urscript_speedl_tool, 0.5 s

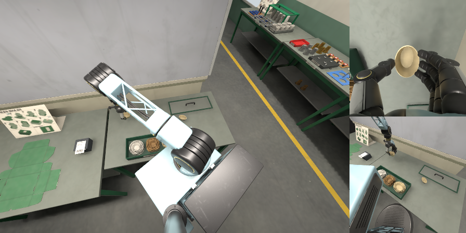R -487 1044 685, -1 100 3, -13 -3 99, 60, tips 0 -44 176, 30 33 178, 0 39 178, -30 31 178. Base. Camera 1184, 0 85 53, 100 0 0

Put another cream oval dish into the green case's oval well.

speedl(in_tool([-0.194, -0.140, -0.004, 0.00, 0.02, -0.04]), a=5)
rq_move(178)
set_thumb([0.000, 0.000, 0.000])
set_index([0.000, 0.000, 0.000])
set_middle([0.000, 0.000, 0.000])
set_ring([0.000, 0.000, 0.000])
set_base([0.000, 0.000, 0.000])
